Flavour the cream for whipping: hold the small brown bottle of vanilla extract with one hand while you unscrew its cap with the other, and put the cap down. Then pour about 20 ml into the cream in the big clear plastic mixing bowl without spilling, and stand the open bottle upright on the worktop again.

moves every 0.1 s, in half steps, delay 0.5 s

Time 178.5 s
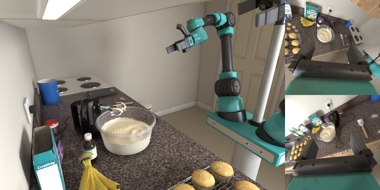C520 R540522492416531456461522589094 L577488391408537509494462592094

hold
L494504498498500499500
L486510497496498499497
L472520495494496498500
L456534492491496497493
L434546488487496495500
L419556485484496497497
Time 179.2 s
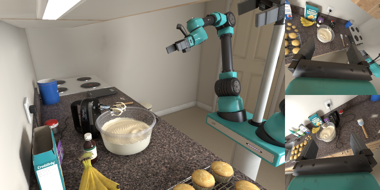C520 R540522492416531456461522589094 L577488391408537509494463592094

L410564484484498497500
L406568483484500497496
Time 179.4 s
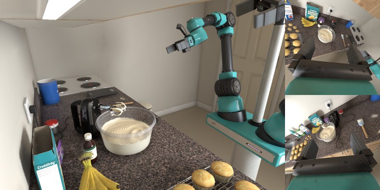C520 R540522492416531456461522589094 L575489390408538507493464593091

L406568485486502497500
L404568484488506498496
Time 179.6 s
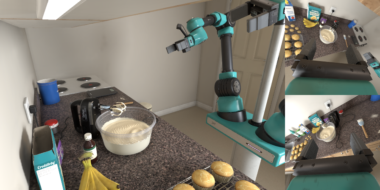C520 R540522492416531456461522590094 L569493389408540504491468594087

L406568485491510497500
L406566485492512497496
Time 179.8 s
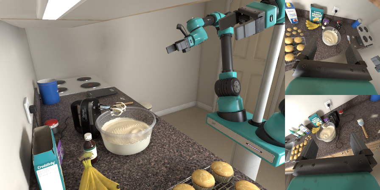C520 R540522492416531456461522590094 L560500388409541501489474596084

L424552487496510499500
L453530490497506501500
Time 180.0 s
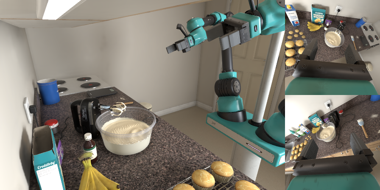C520 R540522492416531456461522590094 L550507386410543499489480597080

L475510494
L480510495498502499500
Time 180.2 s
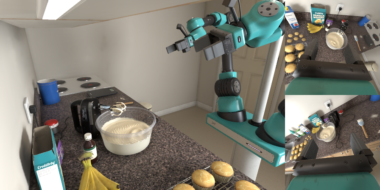C520 R540522492416531456461522590094 L539515384410544500492484598076

L480514497499504497500
L480516497
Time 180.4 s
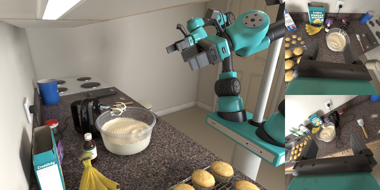C520 R540522492416531456462522590094 L529523383411545502496486599072

L480514497501504498500
L479512495500506500500
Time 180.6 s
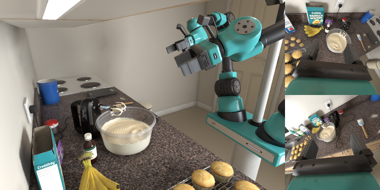C520 R540522492416531456461522590094 L525525382411545504498487599072

L479514495
L462528493499508497497
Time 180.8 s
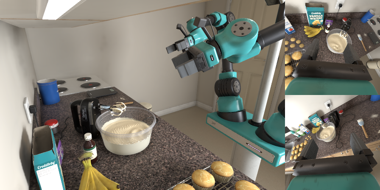C520 R540522492416531456461522590094 L523527382411545504498488599072

L433546492497514497500
L409564488496518494496
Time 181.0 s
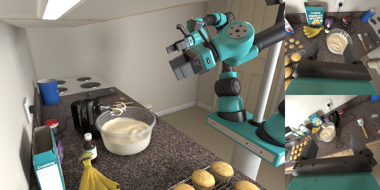C520 R540522492416531456461522590094 L521528382411545505499488599072

L405566487496518494500
L404570484495518496496
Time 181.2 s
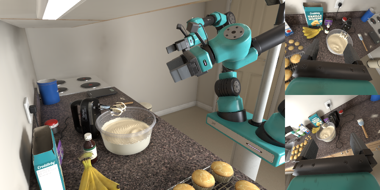C520 R540522492416531456461522590094 L518530381411545506501488599072

L403568486493520496500
L403568488493518496496
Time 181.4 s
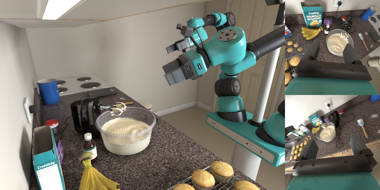C520 R540522492416531456461522590094 L513533381411546509504489599069

L408564492492514497500
L411558495492510499500
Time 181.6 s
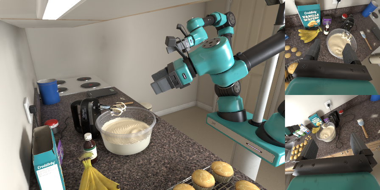C520 R540522492416531456461522590094 L503541379413548514511491599065

L415554501492508499500
L420550511496504501495
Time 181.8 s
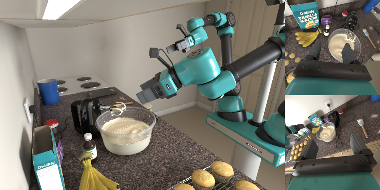C520 R540522492416531456461522590094 L493548378415550519517493598061

L425546517
L435538518501500504500
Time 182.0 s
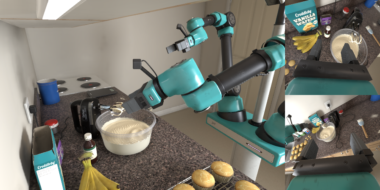C520 R540522492416531456462522590094 L483556377418552523523495597057

L447530514
L461520510
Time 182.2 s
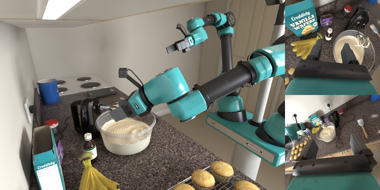C520 R540522492416531456462522590094 L474562376419553524527498596057

L472516507499500502500
L486508504499500502497
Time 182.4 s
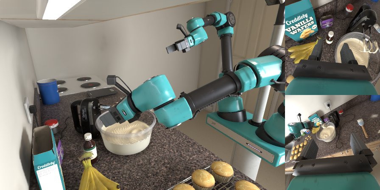C520 R540522492416531456462522590094 L465568378419554524528499596052

hold
hold
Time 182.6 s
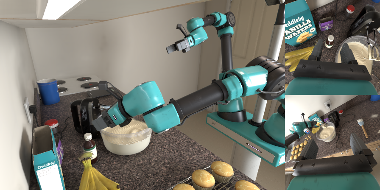C520 R540522492416531456462522590094 L459572380419553524528499596052

hold
hold
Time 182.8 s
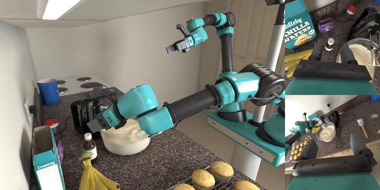C520 R540522492416531456461522590094 L455574381418552524528500596052

hold
L493506502499500502500
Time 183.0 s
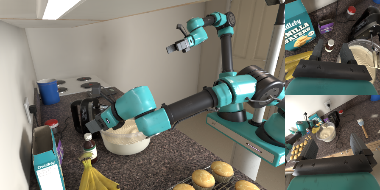C520 R540522492416531456461522590094 L454575381418552524528500596049

L489512502
L478524507501500503500
L471530509
L466540512501500503500
L465536509501500504500
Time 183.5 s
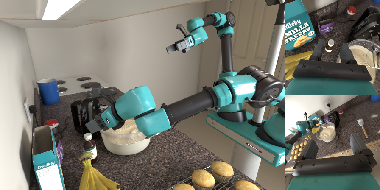C520 R540522492416531456461522589094 L454575381418552524528500596049

L470532509
L478524507
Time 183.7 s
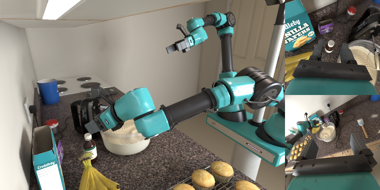C520 R540522492416531456461522590094 L453576381418551524528500596049

L486514504
L491510501
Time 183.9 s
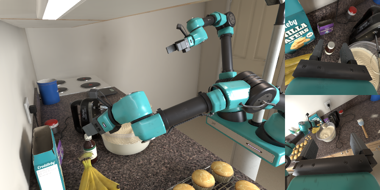C520 R540522492416531456461522590094 L449579382417551524528500596049

hold
hold
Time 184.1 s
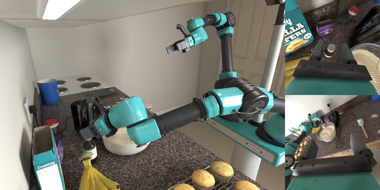C520 R540522492416531456461522590094 L446583383417549525528500596049

L500500500502500501460
L500502500500500500460
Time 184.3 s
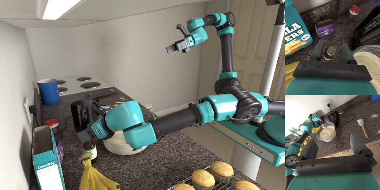C520 R540522492416531456461522590094 L444586384416549525528500596049

L500502500500500500460
L500500500500500500462
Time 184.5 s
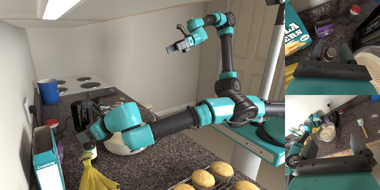C520 R540522492416531456461522590094 L442587384416549525528500596049

hold
hold
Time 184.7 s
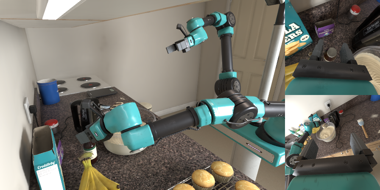C520 R540522492416531456461522589094 L442587384416549525528500596049

hold
hold
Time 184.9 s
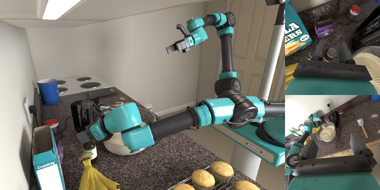C520 R540522492416531456461522589094 L442587384416549525528500596039

L500492500499498502500
L500484500501496503500
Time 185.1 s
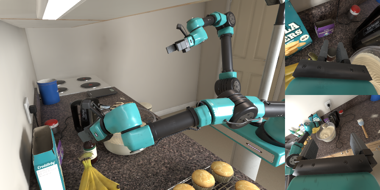C520 R540522492416531456461522589094 L442588384416549525528500596024

L502468501501494504500
L502456501501492504500
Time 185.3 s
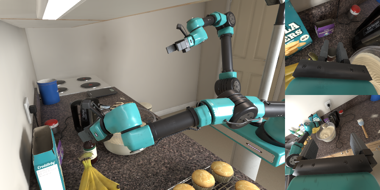C520 R540522492416531456461522589094 L442588384416549525528500596024

L504440501502490507500
L505430498501486509500
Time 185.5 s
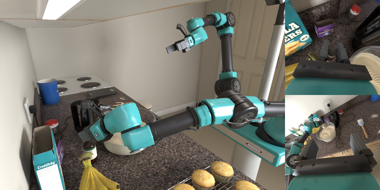C520 R540522492416531456461522589094 L442588384416549525528500596024

L513420494501482509500
L522418493501478509500
